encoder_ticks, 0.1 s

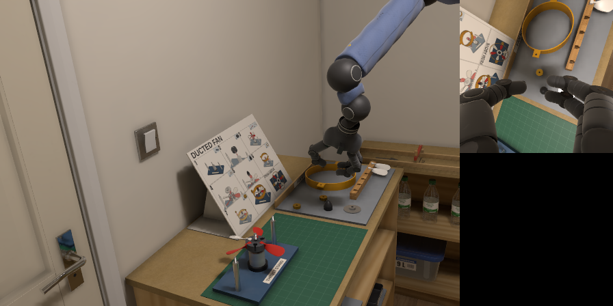R joints 93 56 -123 122 -75 -43 -28, 648 -457 144, 35 -37 -86, -94 -17 -31, 32, tips 0 -28 159, 15 26 160, -15 27 160. Torso joints 921. Base. Camera 359 820 705, 42 -84 -35, -91 -41 -10
3110,2686,646,3432,1191,1562,1728,32,0,-28,159,15,26,160,-15,27,160,921,0,0,2048

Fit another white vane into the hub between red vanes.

3137,2644,538,3434,1087,1492,1685,33,0,-28,159,15,27,160,-15,27,160,916,0,0,2048
